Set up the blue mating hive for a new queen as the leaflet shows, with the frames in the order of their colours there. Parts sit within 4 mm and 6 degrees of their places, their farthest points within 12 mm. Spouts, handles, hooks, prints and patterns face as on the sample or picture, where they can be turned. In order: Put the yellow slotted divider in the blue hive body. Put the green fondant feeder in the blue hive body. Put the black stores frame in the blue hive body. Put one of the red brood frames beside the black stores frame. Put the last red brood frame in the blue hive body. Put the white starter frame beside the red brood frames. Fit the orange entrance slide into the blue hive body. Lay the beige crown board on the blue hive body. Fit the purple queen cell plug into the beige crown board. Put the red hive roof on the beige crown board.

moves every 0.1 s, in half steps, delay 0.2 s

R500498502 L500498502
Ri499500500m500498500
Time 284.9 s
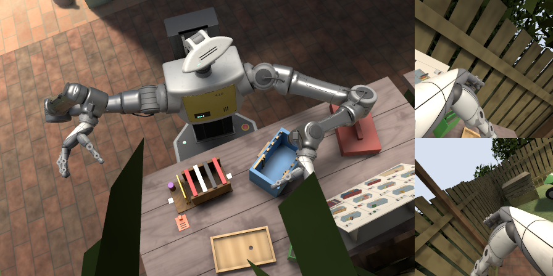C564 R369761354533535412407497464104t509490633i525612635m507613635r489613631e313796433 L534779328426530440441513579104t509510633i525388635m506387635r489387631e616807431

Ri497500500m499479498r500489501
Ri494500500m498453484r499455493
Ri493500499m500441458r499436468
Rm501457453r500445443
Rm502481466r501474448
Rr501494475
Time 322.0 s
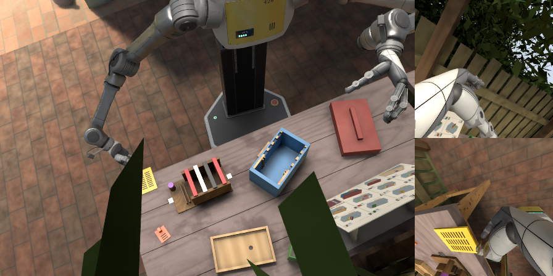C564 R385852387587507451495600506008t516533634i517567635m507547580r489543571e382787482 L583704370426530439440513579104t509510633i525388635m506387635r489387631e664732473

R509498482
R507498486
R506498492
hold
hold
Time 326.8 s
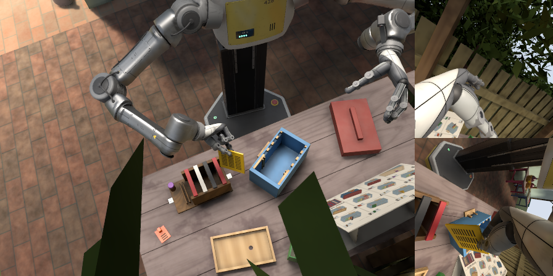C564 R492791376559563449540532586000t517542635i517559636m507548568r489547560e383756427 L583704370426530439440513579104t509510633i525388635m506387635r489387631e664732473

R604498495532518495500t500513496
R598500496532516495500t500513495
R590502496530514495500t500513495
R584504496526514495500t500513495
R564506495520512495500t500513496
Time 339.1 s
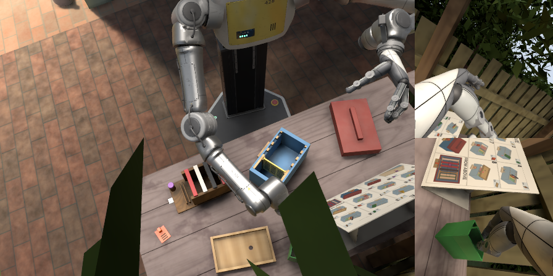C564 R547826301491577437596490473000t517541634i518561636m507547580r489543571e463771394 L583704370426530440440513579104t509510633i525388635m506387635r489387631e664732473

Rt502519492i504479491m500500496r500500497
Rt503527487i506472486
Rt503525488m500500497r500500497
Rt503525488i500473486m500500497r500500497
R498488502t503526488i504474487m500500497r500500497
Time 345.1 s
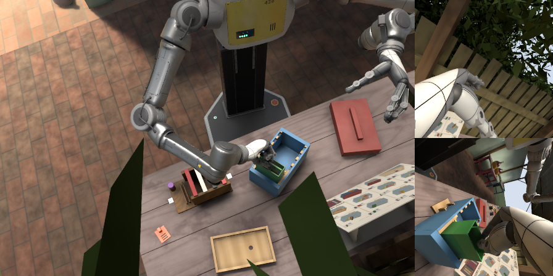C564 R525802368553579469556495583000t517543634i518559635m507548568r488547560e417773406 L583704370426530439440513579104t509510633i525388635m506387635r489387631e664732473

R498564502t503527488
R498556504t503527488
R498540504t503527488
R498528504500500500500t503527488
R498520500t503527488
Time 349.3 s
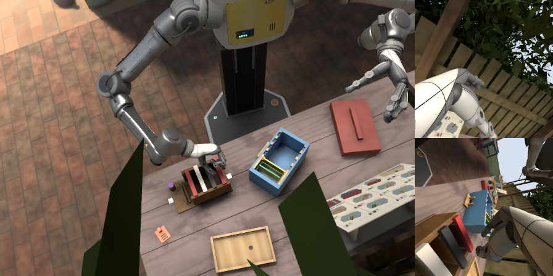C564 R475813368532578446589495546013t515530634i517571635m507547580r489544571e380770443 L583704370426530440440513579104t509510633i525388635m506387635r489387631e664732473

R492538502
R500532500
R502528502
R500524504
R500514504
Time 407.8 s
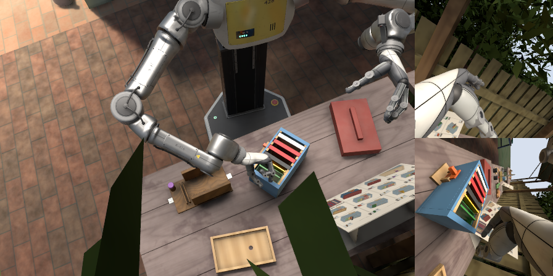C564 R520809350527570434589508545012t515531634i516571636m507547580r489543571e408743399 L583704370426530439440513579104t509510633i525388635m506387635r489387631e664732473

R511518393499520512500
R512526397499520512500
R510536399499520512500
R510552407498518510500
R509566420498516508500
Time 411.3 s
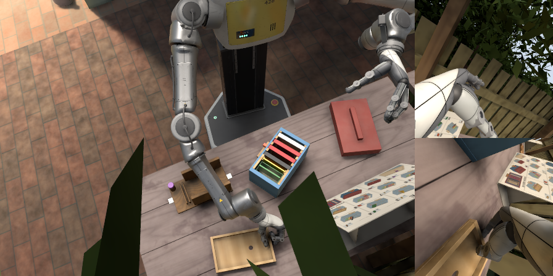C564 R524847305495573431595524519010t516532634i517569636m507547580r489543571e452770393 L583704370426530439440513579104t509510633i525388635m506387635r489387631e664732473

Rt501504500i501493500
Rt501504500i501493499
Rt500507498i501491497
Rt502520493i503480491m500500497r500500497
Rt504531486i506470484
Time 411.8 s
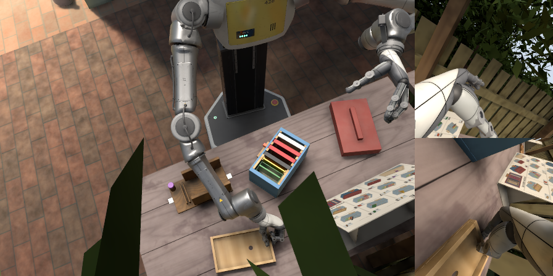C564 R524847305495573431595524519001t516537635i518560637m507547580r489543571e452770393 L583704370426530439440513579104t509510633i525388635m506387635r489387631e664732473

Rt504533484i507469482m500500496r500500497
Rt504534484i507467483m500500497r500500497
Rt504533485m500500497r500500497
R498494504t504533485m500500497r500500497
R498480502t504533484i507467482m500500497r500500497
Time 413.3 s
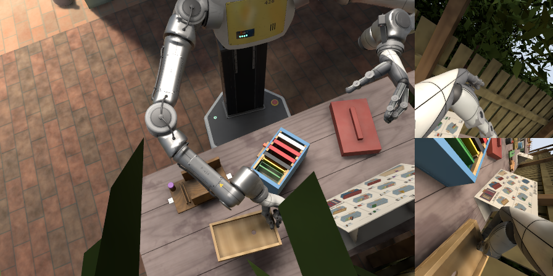C564 R527814317501572430593525527000t517539634i518558636m507548568r489546560e436744386 L583704370426530440440513579104t509510633i525388635m506387635r489387631e664732473

R527464607500478502500t504533484
R527476611500476504500t504533484e496474498
R529484613502476504500t504533484e500480498
R529490613502476504500t504533485e510484496
R529494613500476502500t504533485e514490495
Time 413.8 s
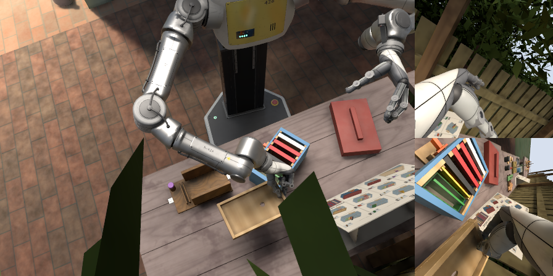C564 R534804343514571431586526544000t517539634i518558636m507548568r489547560e430732386 L583704370426530440440513579104t509510633i525388635m506387635r489387631e664732473

R529498613500476502500t504533485
R529500613500476502500t504533485
R529502613500474502500t504533484
R529502611500476502500t504533484e534508493
R527506609500476504500t504533484e536506490
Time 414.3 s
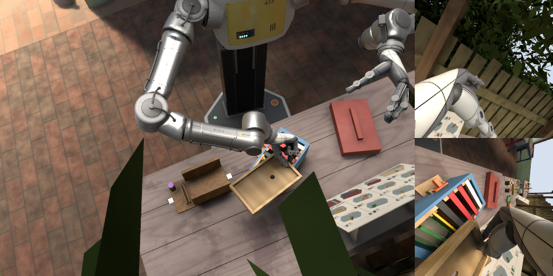C564 R543804371527571435574528561000t517539634i518558636m507548568r489547560e432730386 L583704370426530440440513579104t509510633i525388635m506387635r489387631e664732473

R527508605500478502500t504533484e540514492
R524510597498478502500t504533485e544520494
R522514585498482502500t504533485e542522494
R513520564500486502500t504533485
R508522540t504533484
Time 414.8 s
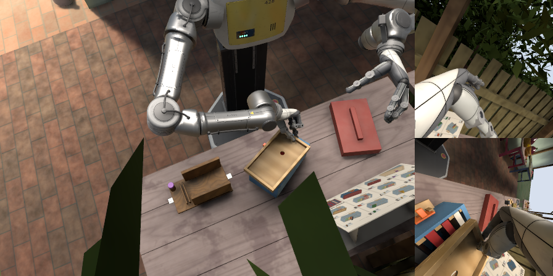C564 R551806397538571441560530574000t517539634i518558636m507548568r489547560e440733384 L583704370426530440440513579104t509510633i525388635m506387635r489387631e664732473

R501514518500496500500t504533484
Rt504533484
Rt504533485
Rt504533485
Rt504533485
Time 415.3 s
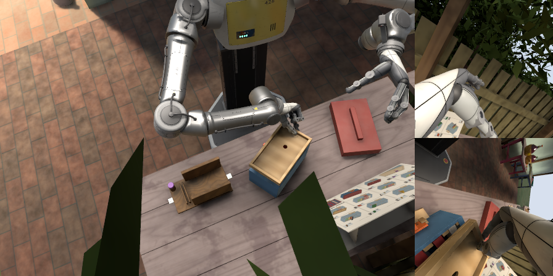C564 R553810404541572443556529577000t517539634i518558636m507548568r489547560e445738384 L583704370426530440440513579104t509510633i525388635m506387635r489387631e664732473

Rt503533485
Rt503533484
Rt503533484
R498498500498500502500t503533484
Rt503533484
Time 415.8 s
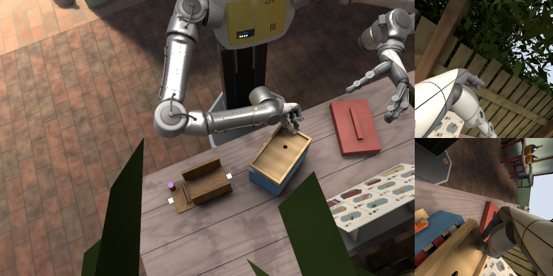C564 R553810404541572443556529578000t517539634i518558636m507548568r489547560e445738384 L583704370426530439440513579104t509510633i525388635m506387635r489387631e664732473

Rt503533485
Rt503533485
R496500502500500498500t503533485
R496502504504500498500t503533485
R496506504506500498500t503533484
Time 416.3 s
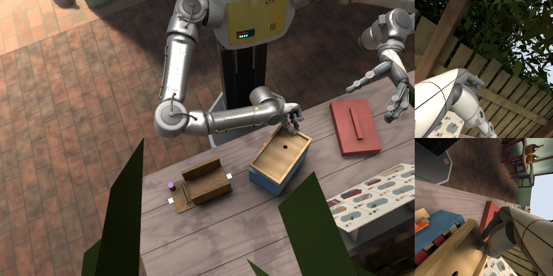C564 R553810404540572443556530577000t517539634i518558636m507548568r489547560e445738383 L583704370426530439440513579104t509510633i525388635m506387635r489387631e664732473

R496508502506500496500t503533484
R496510502506500496500t503534484
R496512502t503533485
R496514502t503533485
R498514504t503533484e506504500
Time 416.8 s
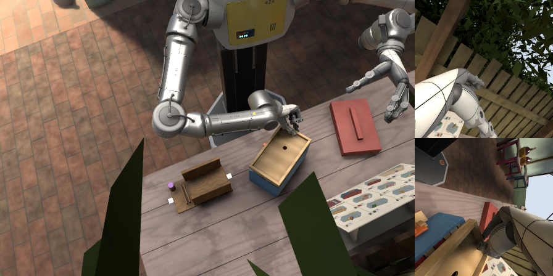C564 R553812404543573447557524579000t517539634i518558636m507548568r489547560e443740384 L583704370426530440440513579104t509510633i525388635m506387635r489387631e664732473

R498514504t503533484
R498512502t503533484
R496510502t503533484
Rt503533485
R498500502t503533485
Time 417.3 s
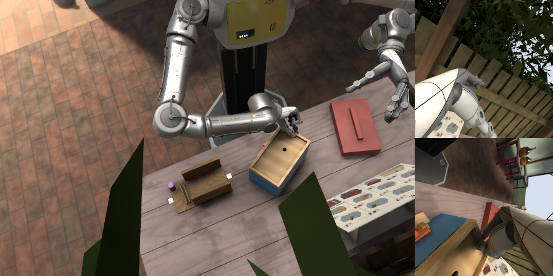C564 R552816405543573447557524579000t517539634i518558636m507548568r489547560e443742385 L583704370426530439440513579104t509510633i525388635m506387635r489387631e664732473

Rt503533485
Rt503533485
R498498502500500500500t501518494i503483493
Rt500501500i500499500
Rt500499500i500501500
hold
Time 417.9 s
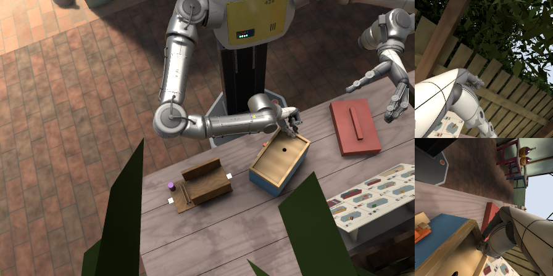C564 R553817405543574448557523579000t516538634i517559636m507548568r489547560e443743385 L583704370426530439440513579104t509510633i525388635m506387635r489387631e664732473

Rt500500499i500500499
Rt500500499i500501499
Rt499496499i499505499m500500501
Rt499493499i499511499m500500502r500498505
Rt499493500m500499508
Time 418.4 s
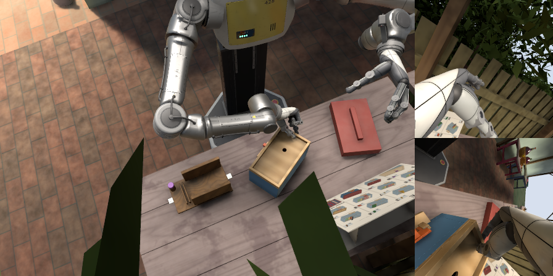C564 R553817404543573447557524579003t516536634i517561635m507548568r489547560e443743385 L583704370426530439440513579104t509510633i525388635m506387635r489387631e664732473

Rt499498501i499505501m500499505r500499506
Rt500501501i500500501m500497505r500499506
Rm500498504r500499505
Rt500502500r500498504
Rr500499502
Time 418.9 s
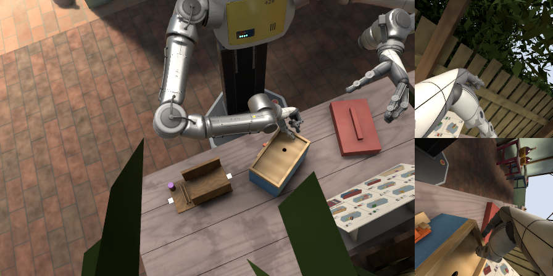C564 R553817404543573447557524579012t515530634i516570636m507546575r489545568e443743385 L583704370426530439440513579104t509510633i525388635m506387635r489387631e664732473

Rm500501502
R498488502t500497500i500503500
R498472502t499494500i500506500
R482460497t499494500m499501501
R455456488502500498500m499501501e456450502
R427460479504500496500e420440509
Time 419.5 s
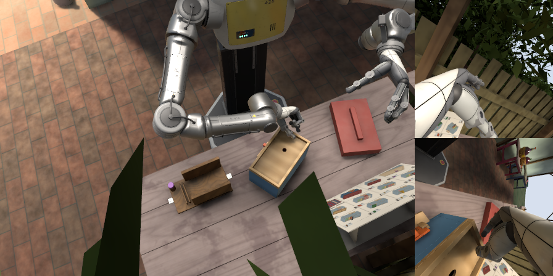C564 R553815404543573447557524579014t515529634i517572636m507546579r489543571e443742384 L583704370426530439440513579104t509510633i525388635m506387635r489387631e664732473

R405472470504500494500e401442522
R392486465504502494500
R388492463504502496500
R388496465506500496500
R388498465506500494500
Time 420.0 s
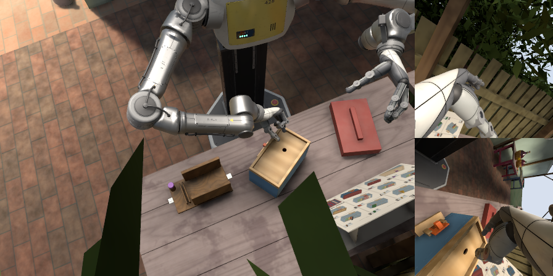C564 R534806399545573449558520579020t514526634i517576636m506547580r489543571e423729389 L583704370426530440440513579104t509510633i525388635m506387635r489387631e664732473

R386500463504500494500
R386500463504502494500
R388500463504502494500
R390500465504500494500
R390500463504500494500
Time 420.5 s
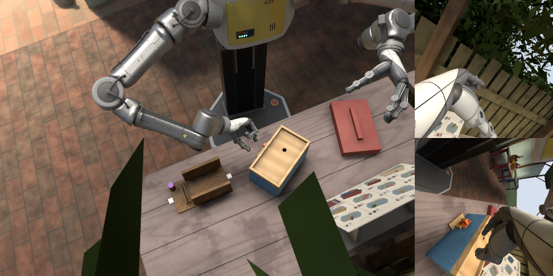C564 R506806389548573452559514580020t514526634i517576636m506547580r489543571e392733410 L583704370426530440440513579104t509510633i525388635m506387635r489387631e664732473

R390502465504502494500
R388504463504502494500
R388504465504500494500
R388504465504500496500
R390506465504502496500
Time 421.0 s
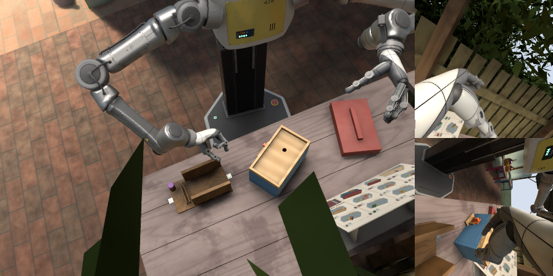C564 R478806380552573455560507580020t514526634i517576636m506547580r489543571e376733429 L583704370426530440440513579104t509510633i525388635m506387635r489387631e664732473

R390510463504502496500
R390512465504502496500
R394514467504502496500
R403518468504500496500
R409526470504500496500
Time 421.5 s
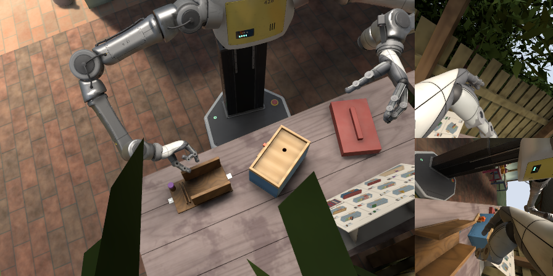C564 R450807371555572458560501580020t514526634i517576636m506547580r489543571e372732437 L583704370426530440440513579104t509510633i525388635m506387635r489387631e664732473

R415536474
R435554481502502498500e515540481
R462574490
R486580497
R496576502
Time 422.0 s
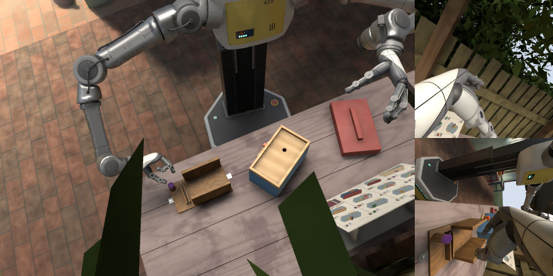C564 R427815363558570459560496580020t514526634i517576636m506547580r489543571e373738435 L582704370426530440440513579104t509510633i525388635m506387635r489387631e664732473

R500558502
R502544504
R502534504
R502530504
R502522504
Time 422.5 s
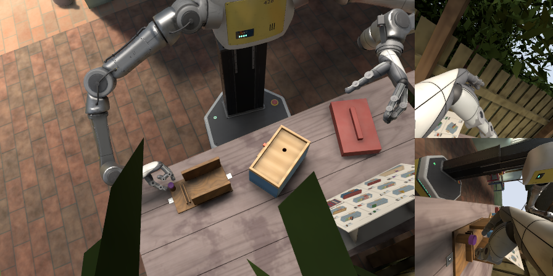C564 R425832362558570459560496580020t514526634i517576636m506547580r489543571e378750432 L582704370426530440440513579104t509510633i525388635m506387635r489387631e664732473

hold
hold
hold
hold
R500498502
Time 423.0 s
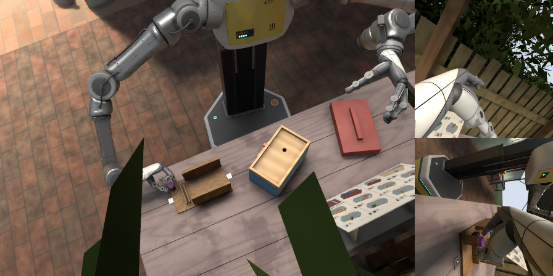C564 R425837363558570459561496579020t514526634i517576636m506547580r489543571e379754432 L583704370426530440440513579104t509510633i525388635m506387635r489387631e664732473

Rt501505500i500495500
Rt501506500i499494500
Rt501506500i499494500
Rt501505500i500493500
Rt501504500i501493500
Rt500501500i500497499
Rt501505499i501494498
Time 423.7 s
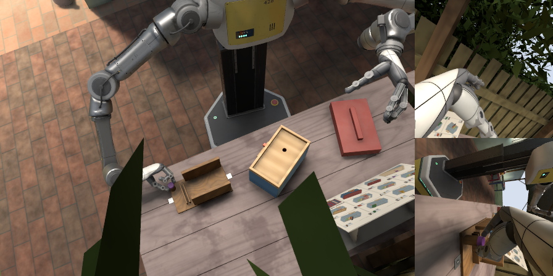C564 R425837362558570459561496579011t515532634i516570636m506547580r489543571e379754432 L583704370426530440440513579104t509510633i525388635m506387635r489387631e664732473

Rt501510497i501490496m500500497r500500497
Rt501513496i502488496
Rt501512496m500500496r500500497
R502488502t501513497i502488497m500500497r500500497
R502472502t501512497m500500497r500500497
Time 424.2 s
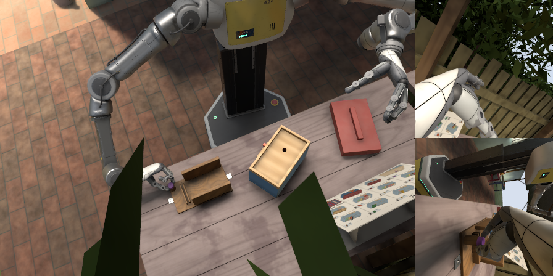C564 R425837362558571459561496579009t516532634i517567635m506547578r489543569e379754432 L583704370426530440440513579104t509510633i525388635m506387635r489387631e664732473

R502448502t501512497m500500497r500500497
R504424504t501512497m500500497r500501497
R516408507
R536404510t501512497m500500497r500501497
R561412515
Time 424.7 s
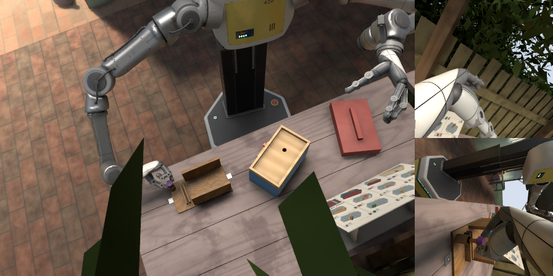C564 R425828362558571459561496579009t516533634i517568636m507547573r489544564e376747433 L582704369426530440440513579104t509510633i525388635m506387635r489387631e664732473

R579424521m500500497r500501498
R593440524
R601456526m500501498r500501499
R605468527
R607474527e513502475
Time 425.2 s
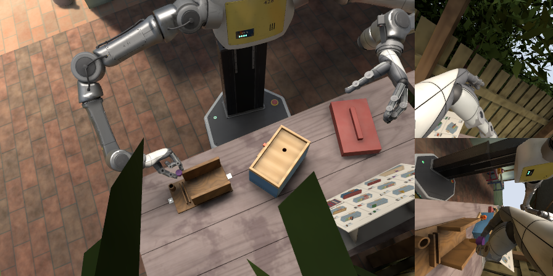C564 R441808366557571459561497579009t516533634i517568636m507547569r489545561e372733436 L583704370426530440440513579104t509510633i525388635m506387635r489387631e664732473

R609482529e519508467
R611486529
R611492529
R611494529
R611498529
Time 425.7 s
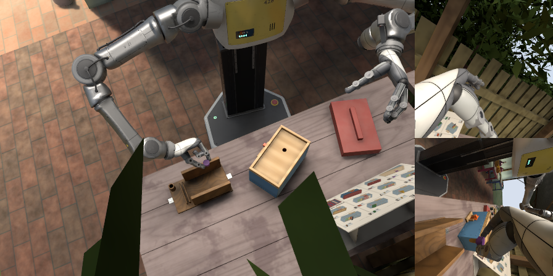C564 R468802372557571459561497579009t516533634i517568636m507548568r489546561e375733431 L583704370426530439440513579104t509510633i525388635m506387635r489387631e664732473

R611500527
R609500527
R609500529
R609502529
R611502529
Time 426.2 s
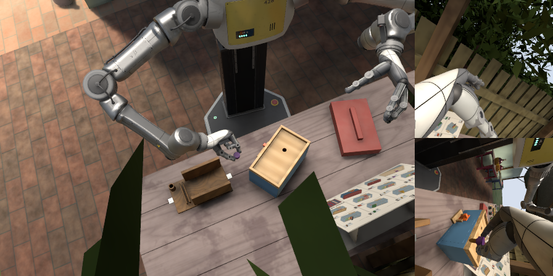C564 R497802379558571459561496579009t516533634i517568636m507548568r489546561e384740419 L583704370426530439440513579104t509510633i525388635m506387635r489387631e664732473

R607504527
R601506528
R595508526
R587512524
R569516519
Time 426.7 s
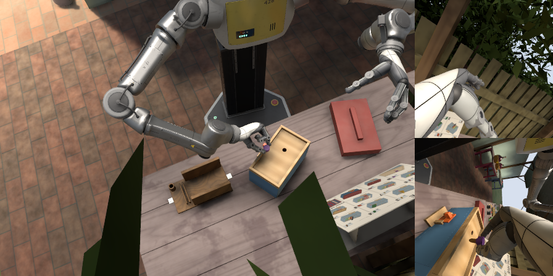C564 R524803385558571459561496579009t516533634i517568636m507548568r489546561e402744403 L583704370426530439440513579104t509510633i525388635m506387635r489387631e664732473

R547520514
R522516509
R506508506500498498500
hold
R498498502
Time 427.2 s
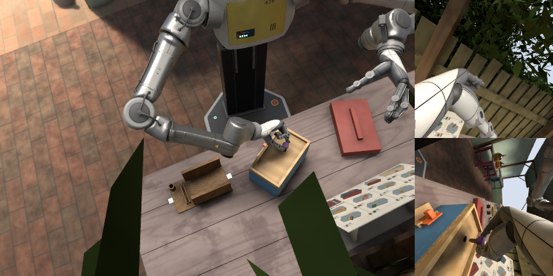C564 R540808389558571459561496579009t516533634i517568636m507548568r489546561e417745394 L583704370426530439440513579104t509510633i525388635m506387635r489387631e664732473

hold
R500502502
R496506500502496498500
R494512500504494496500
R494514500504496496500
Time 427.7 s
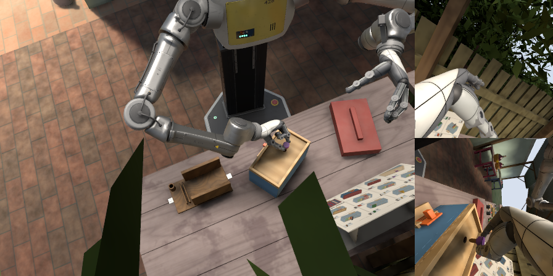C564 R541808389559570460560496580009t516533634i517568636m507548568r489546561e417747394 L583704370426530439440513579104t509510633i525388635m506387635r489387631e664732473

R496514500502498496500
R498514500
R498516502
R500516504
R500516502
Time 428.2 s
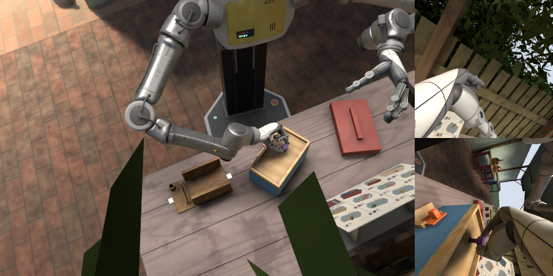C564 R540812389562569463557492582009t516533634i517568636m507548568r489546561e415755398 L583704370426530440440513579104t509510633i525388635m506387635r489387631e664732473

R498516502
R498512502
R498504502
hold
hold
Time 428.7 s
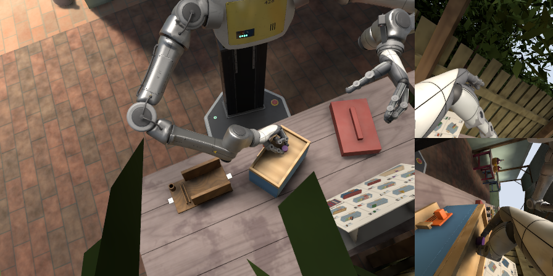C564 R540816389562569463557492582009t516533634i517568636m507548568r489546561e415758399 L583704370426530440440513579104t509510633i525388635m506387635r489387631e664732473

Rt502506498i501494498
Rt500501500i500499500
Rt500499500i500501500
hold
Rt500499500i500501500
Rt500499500i500501500
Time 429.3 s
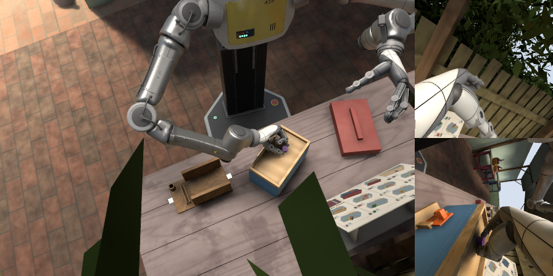C564 R540816389562569463557492582012t515531634i517569636m507548568r489546561e415758399 L583704370426530440440513579104t509510633i525388635m506387635r489387631e664732473

Rt499495500i499505500m500500501r500500501
Rm500499505r500498505
Rt500497500r500498507
Rm500497505r500498507
Rt500501500m500500506r500500506
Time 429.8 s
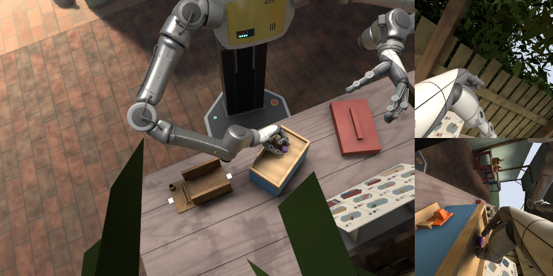C564 R540816389562569463557492582018t515526634i516574636m507548571r489544563e415758399 L583704370426530440440513579104t509510633i525388635m506387635r489387631e664732473

Ri500499499r500500504
Rm500501504
hold
Rm500500502
hold
hold
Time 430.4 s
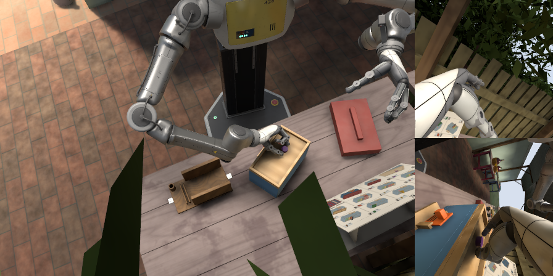C564 R540816389562569463557492582017t515527634i516574635m507547579r489544571e415758399 L583704370426530439440513579104t509510633i525388635m506387635r489387631e664732473

Lm500501500
Rm500500501 Li497500500m499516499r500509501
Li494500500m498543486r499540495
Li493500500m499559461r500566467
Li494500500m501547449r500557446
Lm502523460r502529450
Lm501506481r501506473
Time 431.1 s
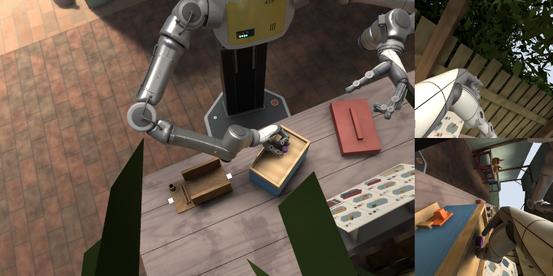C564 R540816389562569463557492582017t515527634i516574635m507546580r489544571e415758399 L583704370426530439440513579080t509510633i519388634m505441611r487442615e664732473

Lm501501494
Lm500500498r500500495
hold
hold
hold
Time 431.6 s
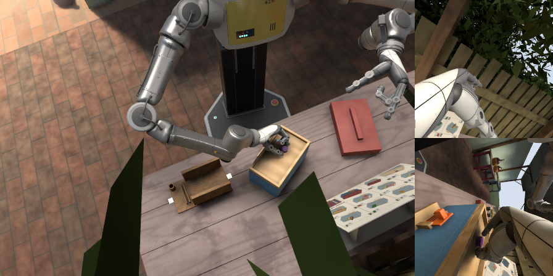C564 R540816389562569463557492582017t515527634i516574635m507546580r489544571e415758399 L583704370426530439440513579074t509510633i516388634m507453580r489457573e664732473

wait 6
R498482502 L500508506498502494500t501495501i500508502
R498462502 L505520512495506488500t501492501i500511502
R494434500500502502500 L511536520491510482500t502489501i500513501
R488416499498506502500 L515548525489514476500t502489500i500511500
R478402493498514502500 L519556529487516471500t502491500i500509500
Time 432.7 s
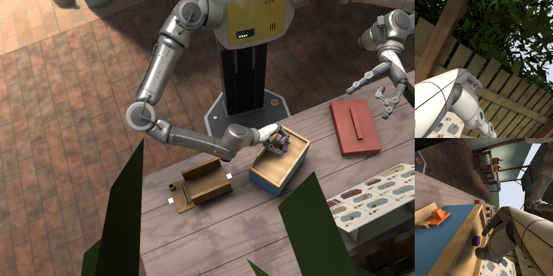C564 R540813389562569463557492582017t515527634i516574635m507546580r489544571e415755398 L583706370427532440442517580066t509506634i516395636m507453580r489457572e665732475

R468396489498520504500 L519562531487518469500t502491500i500509500
R461392488498522504500 L517564533487518467500t502491500i500510500
R461392486498522504500 L517564533487518467500t502490500i500509500
R459394486498522504500 L517564531487518467500t502491500i500510500
R461396486498524504500 L519564531487520467500t502491500i500510500
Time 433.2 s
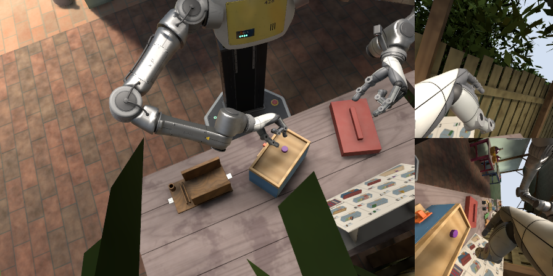C564 R533789386554570454568495574017t515527634i516574635m507546580r489544571e409728396 L588721377428544446461538584043t512491634i516411636m507453580r489457572e668736491

R463402488498522504500 L517564531487520467500t501492500i500506500
R468412489498520504500 L517564531487518469500t501492500i500506499
R474432493498514504500 L517564531487518469500t500503500
R482454495498510502500 L517564531487518467500t500492498i501515497m500500499r500500498
R490476496500506502500 L517566531487518467500t500499500i500501500m500500501r500500499
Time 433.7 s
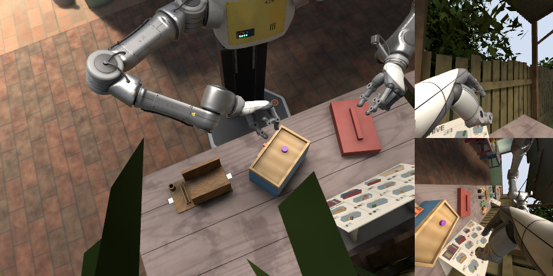C564 R524763382542571444581499559017t515527634i516574635m507546580r489544571e404696404 L594739385435558451489557582023t514477634i517423636m507453580r489457572e669738504

L517566531487518467500t501496500m500500501
L517566533487520467500t500496500i500501500m500500501
L515564533487520467500t501483496i502516496m500500497r500499498
L515564533487518467500t500499500i499498500m500500499r500500501
L515564533487518469500
